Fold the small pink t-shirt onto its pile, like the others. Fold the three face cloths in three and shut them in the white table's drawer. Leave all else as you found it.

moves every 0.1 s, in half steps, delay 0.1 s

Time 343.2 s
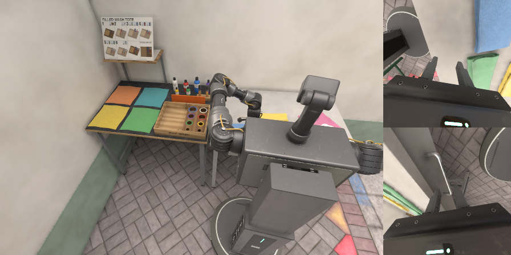C548 R640777416478584549481546413028e725711370 L590754452511599493553500585046e530656470

R509516504517492497500
R506508506512496497500
R500502504
R498498504
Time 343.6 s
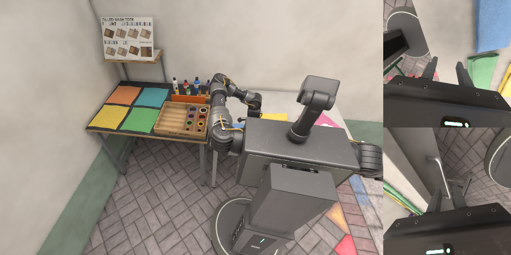C548 R642780416479581554486552416028e724716359 L590754452511599493553500585046e530656470

hold
hold
hold
R498504504504500500500
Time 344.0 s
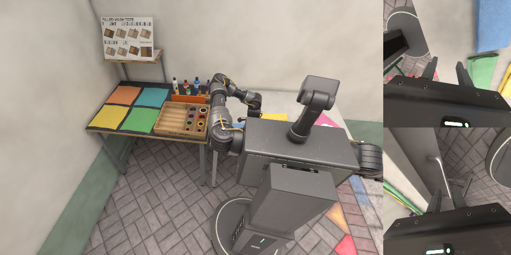C548 R642779416478581555485553416028e723716358 L590754452511599493553500585046e530656470

R494510506508502498500
R493516509511502496500
R496522512513502495500
R494524513513502495500
